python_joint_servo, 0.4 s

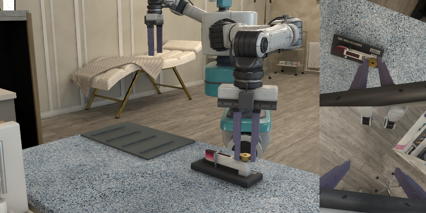R joints 114 17 -84 98 -65 98 -96, 372 -20 234, 0 0 -100, 0 100 0, 128. L joints 85 135 -90 67 -85 88 -161, -60 760 67, 0 -1 -100, -100 5 0, 25. Torso joints 372. Camera -80 1610 387, 25 -94 -23, -97 -26 -1
right.servo_j([1.989, 0.295, -1.474, 1.717, -1.139, 1.718, -1.667])
right.gripper.move(0.128)
left.servo_j([1.476, 2.349, -1.573, 1.161, -1.482, 1.540, -2.813])
left.gripper.move(0.025)
torso.move(0.372)

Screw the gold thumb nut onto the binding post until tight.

left.servo_j([1.480, 2.354, -1.572, 1.163, -1.479, 1.537, -2.819])
left.gripper.move(0.035)
